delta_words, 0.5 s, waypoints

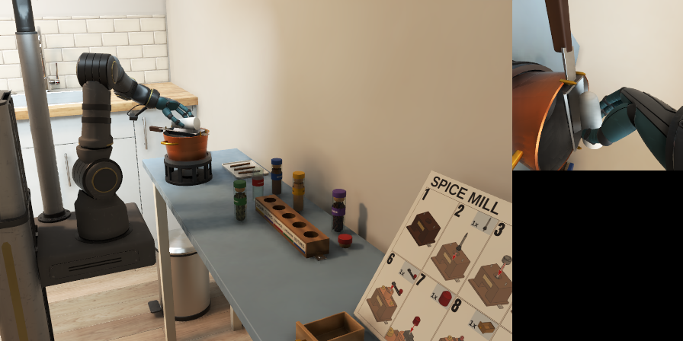R -236 352 1584, 69 66 -31, 50 -12 86, 26, tips 13 17 105, 18 56 106, 4 57 106. Base. Camera 547, 0 31 95, 100 1 0

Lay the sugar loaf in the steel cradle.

R down 14 tipleft 1 close 14t500509498i500495499m500496499 B500500500
